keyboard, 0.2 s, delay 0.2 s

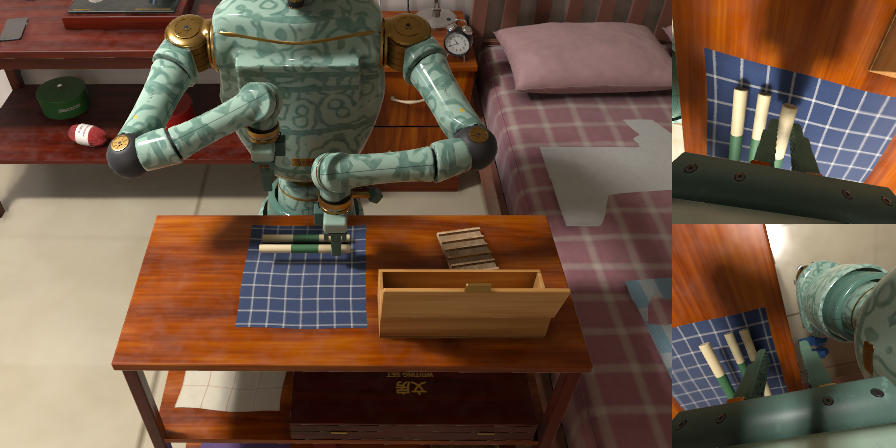R -167 969 1156, 0 100 1, 2 -1 100, 40. L -14 1040 1009, 0 100 0, -2 0 -100, 17. Base. Camera 1090, -1 69 72, 100 1 0

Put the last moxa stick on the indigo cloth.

L> f16 x8
